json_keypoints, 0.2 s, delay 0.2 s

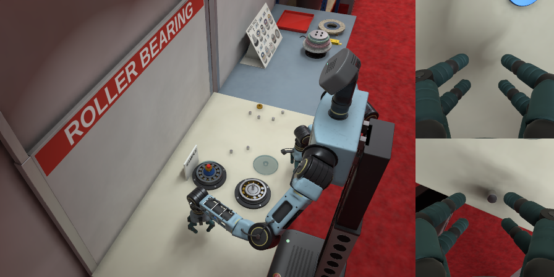R 173 -166 58, 0 1 -100, 44 -90 0, 43, tips 18 -30 131, 19 30 131, -19 30 131, -19 -30 131. L 469 330 83, 0 0 -100, -87 -49 0, 37, tips 18 27 131, 19 -27 131, -19 -26 131, -19 26 131. Base. Camera 49 1047 1499, 31 -62 -72, -92 -40 -5
{"right": {"points": [172.5, -167.0, 178.2, 158.8, -137.8, 58.4, 186.8, -194.7, 58.1], "thumb": [18.4, -29.7, 130.9], "index": [18.6, 29.9, 130.7], "middle": [-18.6, 29.8, 130.7], "ring": [-18.6, -29.9, 131.2]}, "left": {"points": [469.6, 330.2, 203.2, 444.6, 316.6, 83.2, 494.2, 344.3, 83.2], "thumb": [18.4, 26.5, 130.8], "index": [18.6, -26.5, 131.1], "middle": [-18.6, -26.3, 130.8], "ring": [-18.6, 26.2, 130.7]}, "base": [0.0, 0.0, 0.000]}

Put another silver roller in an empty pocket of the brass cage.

{"right": {"points": [163.2, -182.9, 164.3, 149.8, -153.8, 44.3, 176.8, -211.7, 44.2], "thumb": [18.4, -29.9, 131.0], "index": [18.6, 30.4, 130.4], "middle": [-18.6, 30.2, 130.7], "ring": [-18.6, -30.1, 131.1]}, "left": {"points": [469.7, 330.3, 203.1, 444.6, 316.6, 83.1, 494.4, 344.4, 83.1], "index": [18.6, -27.0, 131.0], "middle": [-18.6, -25.8, 131.0], "ring": [-18.6, 25.9, 130.7]}, "base": [-0.1, -0.1, 0.000]}
